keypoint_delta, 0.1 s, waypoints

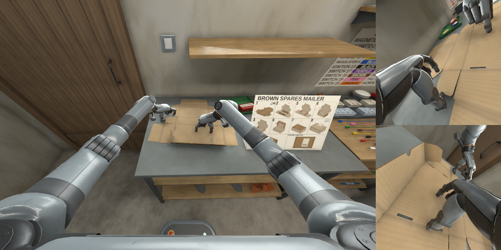R 100 605 508, -3 100 2, -98 -3 21, 51, tips 16 0 124, 27 90 126, 6 44 69, -13 41 62. L -128 605 624, 19 97 16, -75 25 -61, 36, tips 14 -10 112, 27 -81 113, 6 -44 75, -13 -40 67. Base. Head 0 48. Camera 1423, 0 74 67, 100 0 0

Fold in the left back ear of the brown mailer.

R502525499488498502517500496t501510501i500494501m500500496r500500497 L506500502520495513497498495t507494498i500501501m500500499r500500501 B500500500 E499500
